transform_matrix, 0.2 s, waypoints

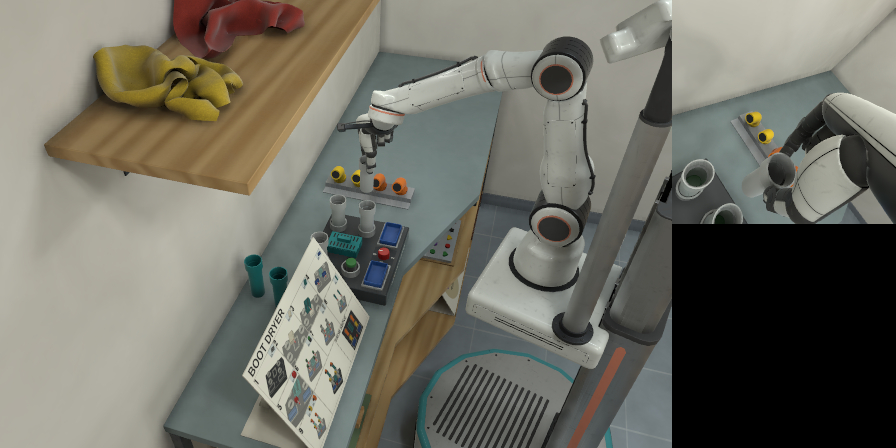R 609 -50 276, 1 -2 -100, 66 -75 2, 25, tips 21 35 176, 22 99 177, 9 64 89, -14 60 80, -31 59 72. Base. Camera -90 1134 1283, 42 -61 -67, -83 -55 -2
matrix: 0.751 0.660 0.008 0.609 0.660 -0.751 -0.016 -0.050 -0.005 0.017 -1.000 0.276; gripper: 0.025; thumb: 0.021 0.035 0.176; index: 0.022 0.099 0.177; middle: 0.009 0.064 0.089; ring: -0.014 0.060 0.080; little: -0.031 0.059 0.072
base: 0.000 0.000 0.000

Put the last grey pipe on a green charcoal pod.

matrix: 0.770 0.638 0.000 0.599 0.638 -0.770 0.000 -0.010 0.000 0.000 -1.000 0.300; gripper: 0.009; thumb: 0.023 0.051 0.172; index: 0.024 0.083 0.174; middle: 0.009 0.063 0.089; little: -0.030 0.059 0.073
